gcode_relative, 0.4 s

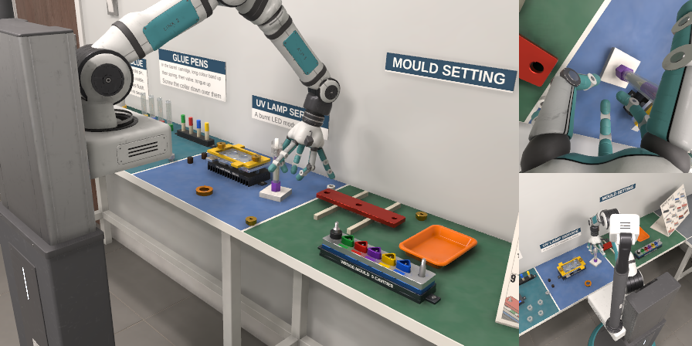R 583 -97 69, -27 15 -95, 22 97 9, 37, tips 0 -27 146, 113 -37 129, 16 22 146, -16 21 146, -113 -36 129. Base. Camera -470 -1050 633, 64 67 -37, 72 -69 1

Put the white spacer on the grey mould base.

G91 G1 X27.8 Y-15.8 Z40.7 A-2.1 B-2.8 C-4.5 S30.2
M100 (thumb) 0.0 1.6 -0.5
M100 (index) -0.7 -0.5 0.9
M100 (middle) -1.5 -2.1 -1.0
M100 (ring) 1.1 -0.6 -0.5
M100 (little) 1.8 0.2 1.3
